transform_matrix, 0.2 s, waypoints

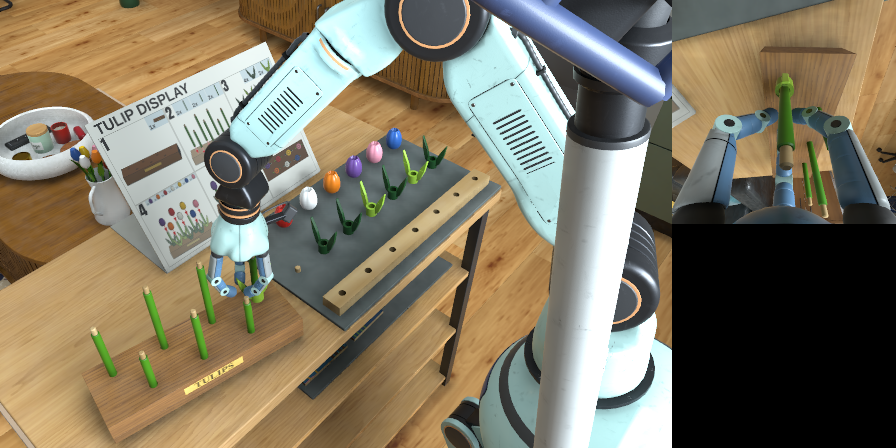R 422 205 99, 3 12 -99, -74 66 6, 15, tips 0 -16 146, 14 8 147, -13 7 146. Base. Camera -118 590 833, 48 -55 -68, -76 -65 0
matrix: -0.667 -0.745 0.026 0.422 -0.738 0.664 0.120 0.205 -0.107 0.061 -0.992 0.099; gripper: 0.015; thumb: 0.000 -0.016 0.146; index: 0.014 0.008 0.147; middle: -0.013 0.007 0.146
base: 0.000 0.000 0.000

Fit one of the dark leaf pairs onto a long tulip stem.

matrix: -0.667 -0.745 0.026 0.422 -0.738 0.665 0.120 0.205 -0.107 0.061 -0.992 0.120; gripper: 0.024; thumb: 0.000 -0.020 0.146; index: 0.018 0.010 0.147; middle: -0.017 0.010 0.146
